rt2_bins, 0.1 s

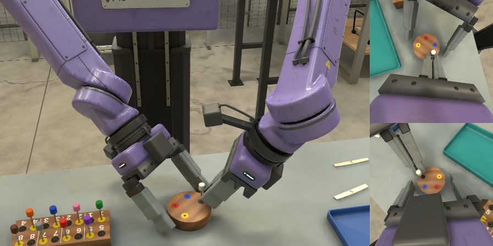R 585 60 21, 41 58 -70, 82 -57 0, 94. L 588 107 39, -18 -49 -85, -94 35 0, 7. Camera 1074 38 489, -84 4 -54, 5 100 0

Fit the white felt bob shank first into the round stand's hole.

0 128 127 128 128 128 128 0 130 133 132 128 128 128 232
